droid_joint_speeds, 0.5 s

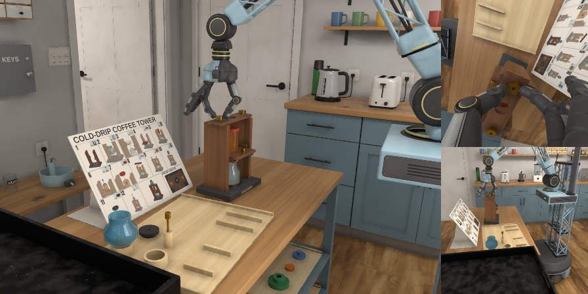R joints -6 25 2 102 -1 52 -6, 705 86 1101, 2 0 -100, 97 24 2, 22, tips 0 -25 176, 30 105 171, 0 20 178, -30 108 170. Torso joints 548. Camera 104 1268 1358, 43 -86 -28, -89 -45 1

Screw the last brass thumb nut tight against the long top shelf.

[-0.29, 0.02, -0.37, -0.01, 0.18, 0.03, 1.55, 0.95, 0.000, 0.000, 0.000, 0.000, 0.000, 0.000, 0.000, 0.000, 0.000, 0.000, 0.000, 0.000, 0.000]
